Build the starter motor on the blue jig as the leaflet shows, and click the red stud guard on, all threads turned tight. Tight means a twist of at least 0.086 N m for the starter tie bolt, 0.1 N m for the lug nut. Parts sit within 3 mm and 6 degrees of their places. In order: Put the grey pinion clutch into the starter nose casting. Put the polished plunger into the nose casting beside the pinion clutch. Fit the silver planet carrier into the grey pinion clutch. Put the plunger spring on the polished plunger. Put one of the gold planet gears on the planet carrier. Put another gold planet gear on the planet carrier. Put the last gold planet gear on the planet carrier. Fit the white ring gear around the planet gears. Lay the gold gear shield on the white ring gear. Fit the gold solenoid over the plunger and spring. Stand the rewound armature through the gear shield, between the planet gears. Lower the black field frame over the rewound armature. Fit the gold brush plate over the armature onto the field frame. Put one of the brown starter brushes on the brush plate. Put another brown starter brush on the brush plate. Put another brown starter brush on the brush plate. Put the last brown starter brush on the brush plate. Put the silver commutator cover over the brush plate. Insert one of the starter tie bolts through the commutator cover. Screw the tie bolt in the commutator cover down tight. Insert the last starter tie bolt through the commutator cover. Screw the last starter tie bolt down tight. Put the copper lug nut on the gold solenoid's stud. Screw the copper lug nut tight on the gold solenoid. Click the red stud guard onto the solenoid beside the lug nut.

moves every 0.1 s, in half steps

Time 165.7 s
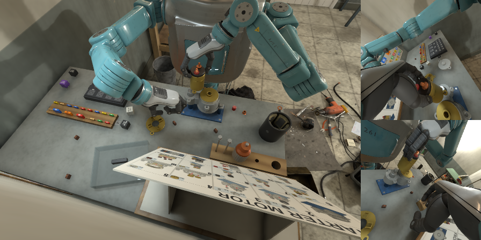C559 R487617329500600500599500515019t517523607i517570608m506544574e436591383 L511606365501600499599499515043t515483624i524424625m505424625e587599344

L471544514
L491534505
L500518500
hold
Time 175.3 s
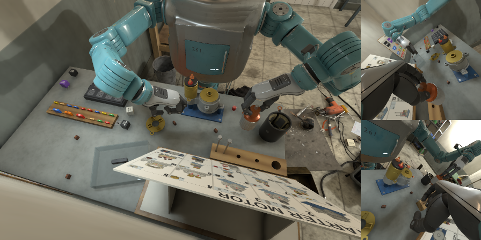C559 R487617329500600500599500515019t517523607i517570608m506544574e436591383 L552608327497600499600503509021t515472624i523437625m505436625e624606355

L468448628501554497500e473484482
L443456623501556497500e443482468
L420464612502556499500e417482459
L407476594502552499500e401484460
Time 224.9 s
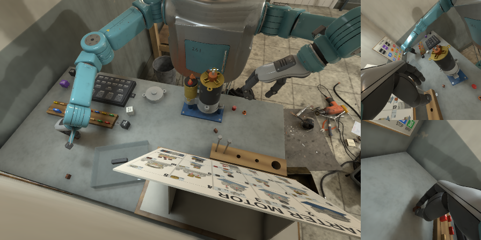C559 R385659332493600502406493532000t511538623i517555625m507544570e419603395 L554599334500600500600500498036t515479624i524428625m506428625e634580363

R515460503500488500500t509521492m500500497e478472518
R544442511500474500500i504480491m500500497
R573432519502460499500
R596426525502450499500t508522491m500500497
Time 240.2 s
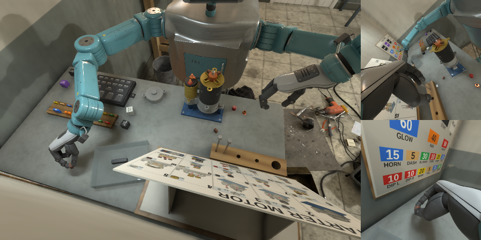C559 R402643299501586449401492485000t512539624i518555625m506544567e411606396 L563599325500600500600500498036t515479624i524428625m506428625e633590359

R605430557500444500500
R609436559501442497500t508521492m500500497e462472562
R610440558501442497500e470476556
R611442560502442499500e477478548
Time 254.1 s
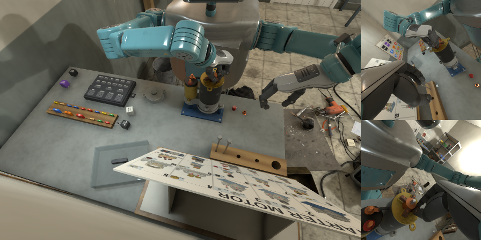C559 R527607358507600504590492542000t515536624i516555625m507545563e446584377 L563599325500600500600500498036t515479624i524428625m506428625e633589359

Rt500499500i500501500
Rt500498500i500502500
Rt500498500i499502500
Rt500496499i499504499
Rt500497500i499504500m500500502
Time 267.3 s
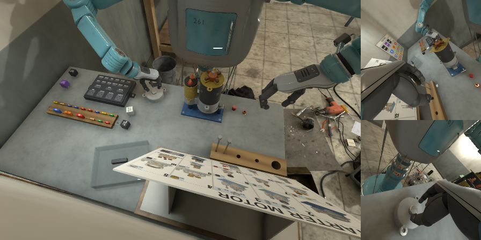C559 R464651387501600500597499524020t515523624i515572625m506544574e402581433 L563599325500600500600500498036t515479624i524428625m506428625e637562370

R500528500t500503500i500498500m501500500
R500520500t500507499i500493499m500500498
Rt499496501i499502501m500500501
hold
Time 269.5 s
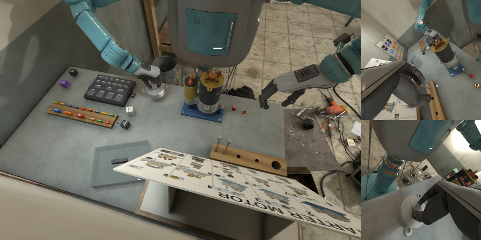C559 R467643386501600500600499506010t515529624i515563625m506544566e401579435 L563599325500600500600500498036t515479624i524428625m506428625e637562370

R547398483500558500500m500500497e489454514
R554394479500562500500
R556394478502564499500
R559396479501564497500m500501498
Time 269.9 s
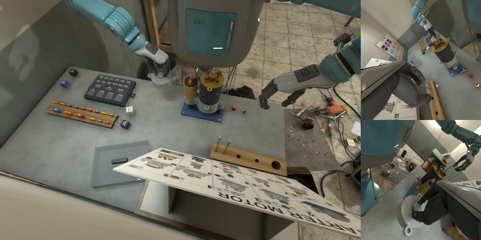C559 R478621381500600499593499464010t515529624i515563625m506544564e400570436 L563599325500600500600500498036t515479624i524428625m506428625e637562370

R561398478501564497500
R564400476502566499500
R565400474502566499500e540424433
R567402473499566498500
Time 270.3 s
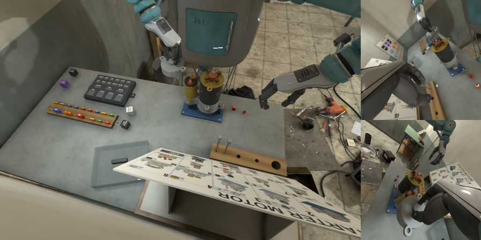C559 R491600376500600499567499426010t515529624i515563625m506545563e406558425 L563599325500600500600500498036t515479624i524428625m506428625e637562371

R570404474499564498500
R576408473502564499500
R579410469502566499500e610398433
R587424467499566498500e627400445
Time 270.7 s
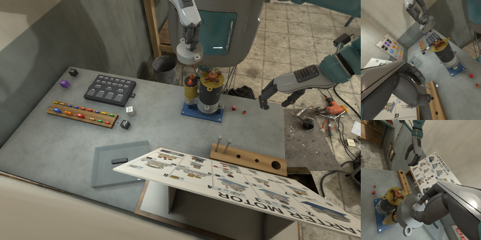C559 R506581370500600500527500404010t515529624i515563625m506545563e424538409 L563600325500600500600500498036t515479624i524428625m506428625e637562371

R595444466499564498500
R589488468500564500500
R570550474500564500500
R541586484498556501500
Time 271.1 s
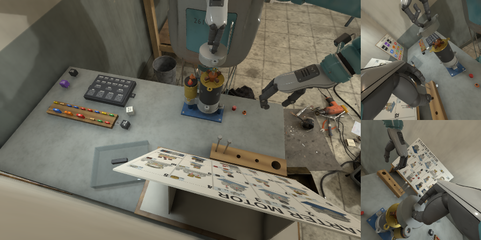C559 R523584364499600500482500402010t515529624i515563625m506545563e452527399 L563599325500600500600500498036t515479624i524428625m506428625e637562370

R518590491497542499500e565522469
R505572497499526498500e537522479
R501550502e516518487
R499528503
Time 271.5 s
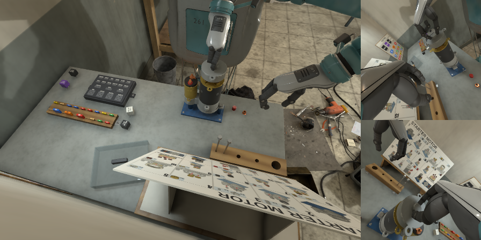C559 R524597363500600499467499406010t515529624i515563625m506545563e462531394 L563599325500600500600500498036t515479624i524428625m506428625e637562370

R498512501
hold
R500500500500500500500
hold
hold
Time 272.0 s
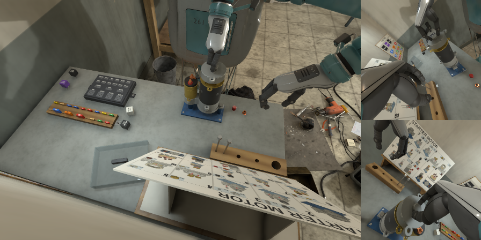C559 R524598363500600499467499406010t515529624i515563625m506545563e462532394 L563599325500600500600500498036t515479624i524428625m506428625e637562370

R500500500500506500500
R499500498500510500500
R499504498
R499506498
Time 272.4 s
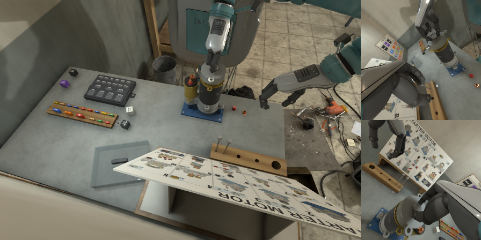C559 R524599363500600499462499407010t515529624i515563625m506545563e463532393 L563599325500600500600500498036t515479624i524428625m506428625e637562370

R500508500
R500506500
R500504500
R500504500
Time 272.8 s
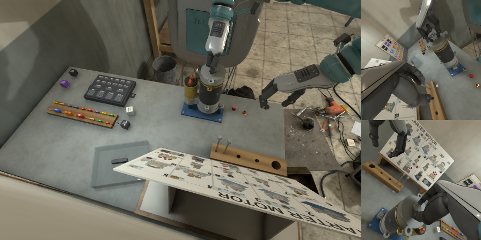C559 R524600363500600499463499407010t515529624i515563625m506545563e463533393 L563599325500600500600500498036t515479624i524428625m506428625e637562370

R500506500
R500508500
R500508500
hold
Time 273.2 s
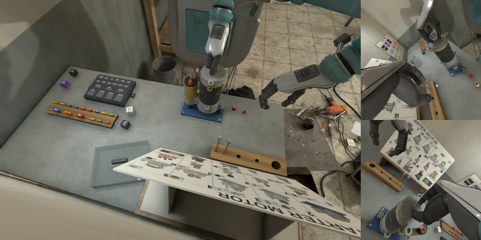C559 R524602363500600499463499407010t515529624i515563625m506545563e463534392 L563599325500600500600500498036t515479624i524428625m506428625e637562370

R500502500
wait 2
Rt503522493i503480493
Rt502511497i502490497
Rt500499500i501500500
Ri500501500
R500502500t500498500i500501500
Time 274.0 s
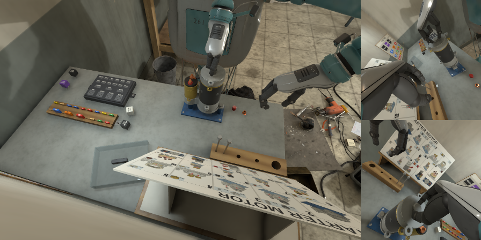C559 R524602363500600499463499407013t515527624i515565625m506545563e463534392 L563599325500600500600500498036t515479624i524428625m506428625e637562370

Rt500498500i500502500
Rt500497500i500503500
Rt500494500i500506500m500499505
Ri499506500m500498507
Rt500494500i499506500m500499509
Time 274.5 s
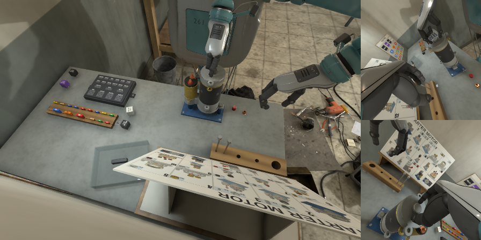C559 R524602363500600499463499407018t515523624i515570625m506543567e463534392 L563599325500600500600500498036t515479624i524428625m506428625e637562370

Rt501498500m500500508
R500494500t500501500i500499500
R500482500t501512498i502489498m500501500
R501470479498494501500t502520496i503480496m500500497
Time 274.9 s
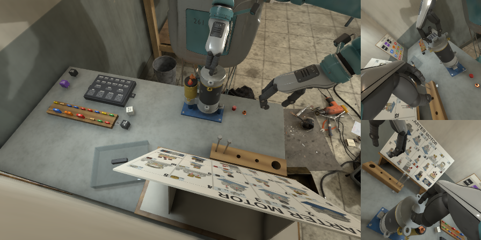C559 R524600363500600499463499407012t515527623i516566624m507544573e463533393 L563599325500600500600500498036t515479624i524428625m506428625e637562370

R504466451498482501500t502522494i503479494
R507478420497472499500t500494502i499505502m500500502e484506499
R507498398496466500500t499487504m500500502
R507516389496464500500m500500502
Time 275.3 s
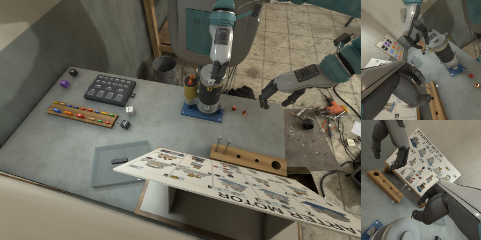C559 R525596345499600497482497402010t516529624i516565625m507543573e460535392 L563599325500600500600500498036t515479624i524428625m506428625e637562370

R506530387496462500500t499495501m500500501
R507538389496462500500
R508546393496462500500e512554478
R508550404495466498500e513556482
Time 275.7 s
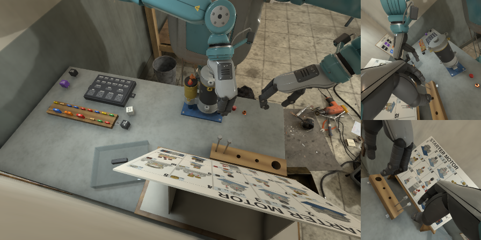C559 R526603326500600496506496400014t515526624i516567625m507543574e461546388 L563599325500600500600500498036t515479624i524428625m506428625e637562370

R507552420495470498500e514572479
R505550444495476498500e507578483
R503546467497482499500e502566490
R501530484497488499500e497544495
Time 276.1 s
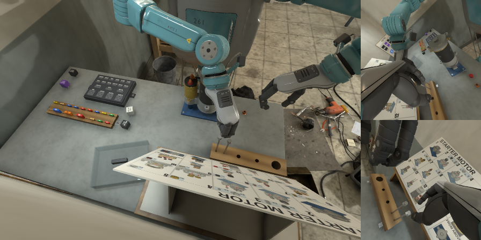C559 R527614313501600494524494403014t515526624i516567625m507543574e463560385 L563599325500600500600500498036t515479624i524428625m506428625e637562370

Re496516500
hold
hold
hold
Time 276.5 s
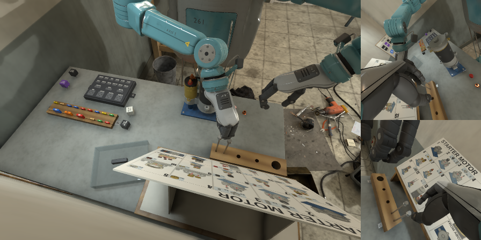C559 R527615312502600493525493404014t515526624i516567625m507543574e463562385 L563599325500600500600500498036t515479624i524428625m506428625e637562371

R500508500500502500500
R500516500500504500500e503522496
R503528501500506500500e502536499
R502536499502506499500t500502500i499498500e504542498
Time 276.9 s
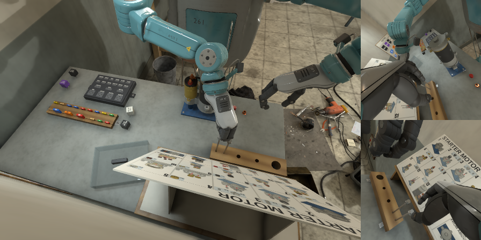C559 R527618312502600493523493403014t515526624i516567625m507543574e463566384 L563599325500600500600500498036t515479624i524428625m506428625e637562370

R500536500t500505499i500496499e505536497
R500536500t500501500i500499500e501536502
R500526500e501530502
R500520500e501524502
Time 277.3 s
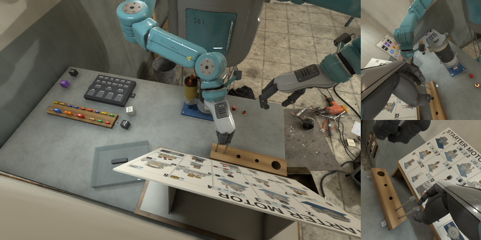C559 R527625312502600494522494403011t515528624i516566625m507543574e463573384 L563599325500600500600500498036t515479624i524428625m506428625e637562371

R500510500
hold
hold
Rt500502500i500497500
Rt500504500i500495500
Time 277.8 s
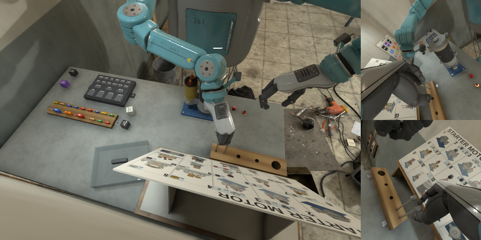C559 R527626312502600494522493403010t515529624i516565626m507543574e463575384 L563599325500600500600500498036t515479624i524428625m506428625e637562370

Rt500504500i500495500
Rt500504500i500495500
Rt500504500i500495500
Rt500504500i501495500
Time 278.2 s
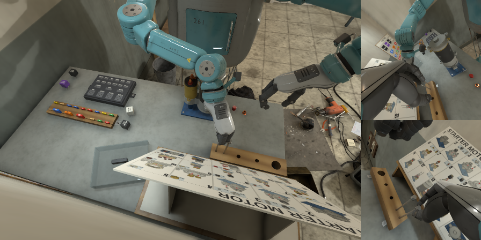C559 R527626312502600494522493403003t515533624i516559626m507543574e463574384 L563599325500600500600500498036t515479624i524428625m506428625e637562370

Rt500501500i500498500
Rt500505499i501494498m500500499
Rt501510497i502489496m500500497
Rt501513496i502488495
Rm500500497
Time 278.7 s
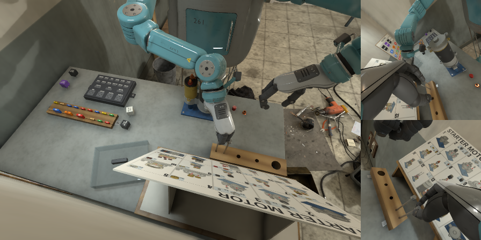C559 R527626312502600494522493403001t515534624i516557625m507544571e463574384 L563599325500600500600500498036t515479624i524428625m506428625e637562370

Rt501513496i502488496m500500497
R500498500m500500497
R500486500t501509497i501491497m500500497
R500470500t501505498i501495498m500500497
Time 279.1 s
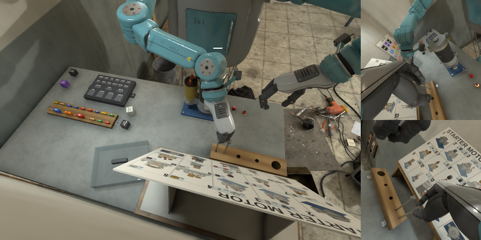C559 R527624312502600494522494403001t515534624i516557625m507544568e463574384 L563599325500600500600500498036t515479624i524428625m506428625e637562370

R500450500m500500497
R500430500
R500408504500494500500i500495499m500501498
R501390511500484500500
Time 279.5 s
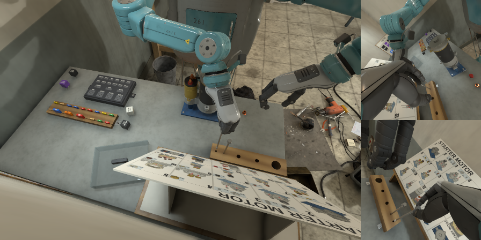C559 R527611313502600494523493403001t515534624i516557625m507544565e463567384 L563599325500600500600500498036t515479624i524428625m506428625e637562370

R498380528500476500500e475436508
R499378547500472500500t501507499i501492498
R499382565500470500500t501508498i501491497m500500499
R500390579500468500500t501510497i501490496
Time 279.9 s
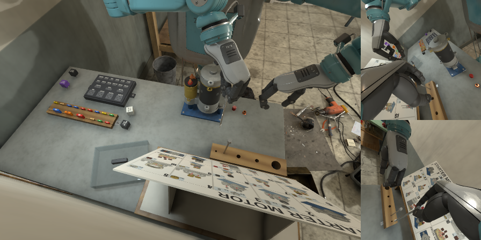C559 R527586321503600493541493409001t515534624i516557626m507545564e456555386 L563599325500600500600500498036t515479624i524428625m506428625e637562371

R500398592502468499500t502511497i502489496
R500408601503470501500t502513496i502488496m500500499
R500418610503470501500e463460523 Le500498500
R499428617502468499500t501513496i502488495e463466523
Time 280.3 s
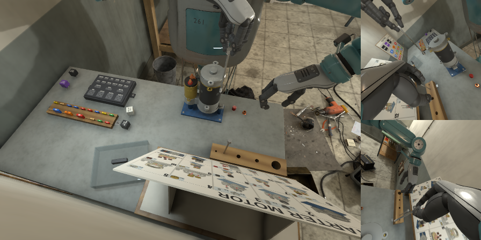C559 R527567342504600494560493420001t516535624i516557626m507545563e448547391 L563599325500600500600500498036t515479624i524428625m506428625e637562371

R497442623502468499500e461474524
R498460624503470501500e464480523
R500490614503472501500
R500514594503476501500
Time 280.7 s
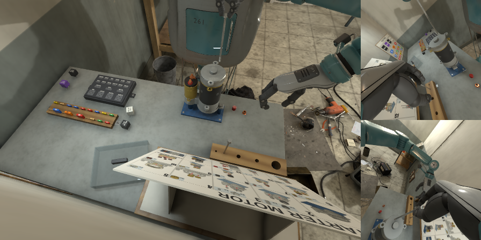C559 R527559369505600495577493437001t516535624i516557625m507545563e441543395 L563599325500600500600500498036t515479624i524428625m506428625e637562371

R499534561503482501500
R501540529502488499500
R500528509502494499500t501511497i502490497
Rt501507498i501494498
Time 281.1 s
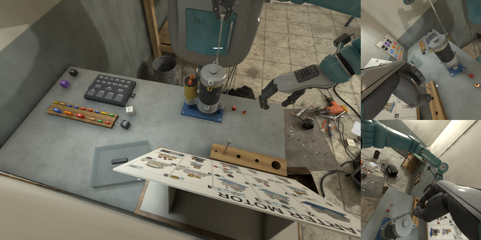C559 R527565375505600496582493443001t516535624i516557625m507545563e438547395 L563599325500600500600500498036t515479624i524428625m506428625e637562371

Rt501505499i501495499
Rm500500501
hold
R502502499501500502500m500500502
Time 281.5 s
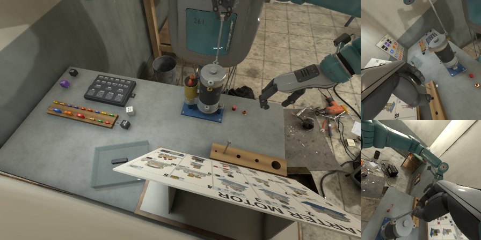C559 R527565375505600497582494443002t516534624i516557626m507545564e438547395 L563599325500600500600500498036t515479624i524428625m506428625e637562371

R505502497501500506500
R505504497500500509500
R503506496
R501506497
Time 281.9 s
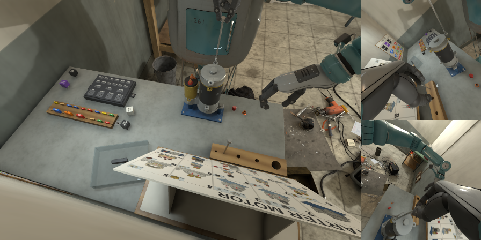C559 R528566375501600497582497443002t516534624i516557626m507545565e440546395 L563599325500600500600500498036t515479624i524428625m506428625e637562371

R500504500
R500504500
R500506500
R500508500
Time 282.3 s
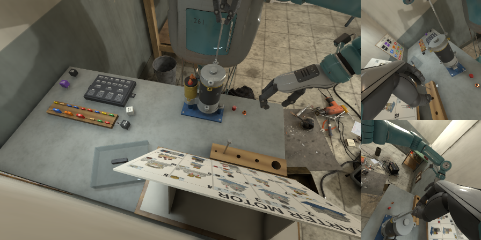C559 R528567375501600497582497443002t516534624i516557626m507545565e440546395 L563599325500600500600500498036t515479624i524428625m506428625e637562371

R498508501
R498510501
R500512500
R500512500
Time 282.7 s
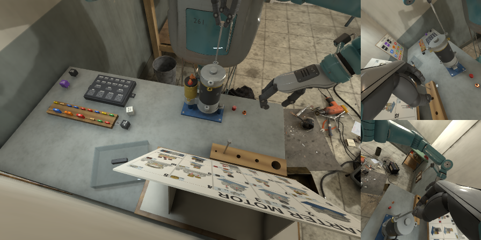C559 R528569375501600497582497443002t516534625i516557626m507545565e439548394 L563599325500600500600500498036t515479624i524428625m506428625e637562371

R500512500
R500512500
R500512500
R500512500
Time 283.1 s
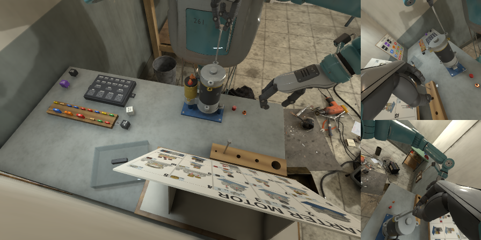C559 R528572375501600497582497443002t516534625i516557626m507545565e439549394 L563599325500600500600500498036t515479624i524428625m506428625e637562371

R500510500
R500510500
R500510500
R500510500
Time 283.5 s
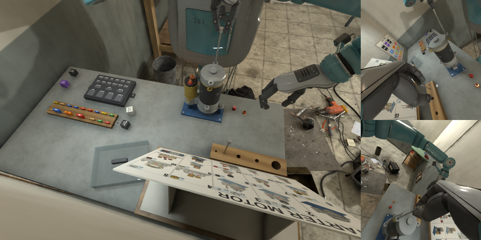C559 R528573375501600496582497442001t516534624i516557626m507545565e438550394 L563599325500600500600500498036t515479624i524428625m506428625e637562371

R500500500t501507498i501493498
Rt501508497i501492497m500500499
Rm500500498
hold
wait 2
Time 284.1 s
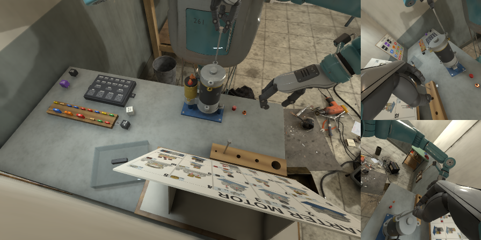C559 R528573375501600497582497443001t516534624i516557625m507545563e438550394 L563599325500600500600500498036t515479624i524428625m506428625e637562371

Rt500506499i500495499
R500498500m500500501
R500496500i501494498
R498496501
R497498499499500498500
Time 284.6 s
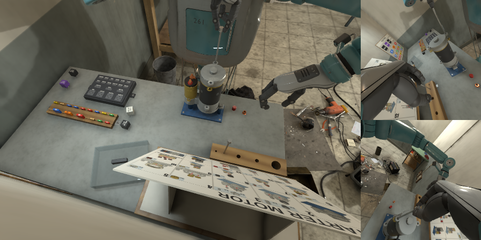C559 R527573375501600497582497443002t516534624i516557626m507545564e438550394 L563599325500600500600500498036t515479624i524428625m506428625e637562371

R497504499
R500508500
R500508500
R500506500
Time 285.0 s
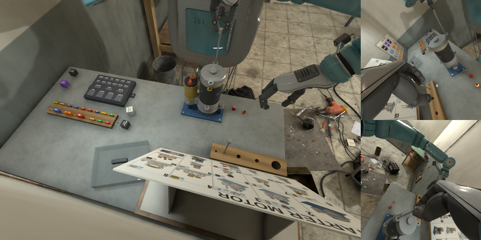C559 R527574375502600496582496443002t516534625i516557626m507545564e438551394 L563599325500600500600500498036t515479624i524428625m506428625e637562371

R500504500
hold
R500502500
hold
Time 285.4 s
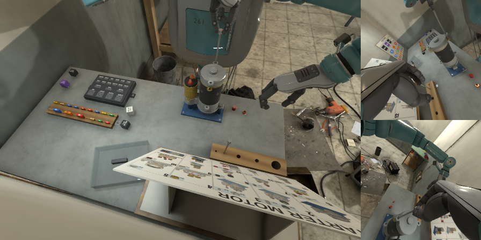C559 R527575375502600496582496443002t516534625i516557626m507545564e438551394 L563599325500600500600500498036t515479624i524428625m506428625e637562371

R500500500
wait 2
R500508500
R500520500
R500532500
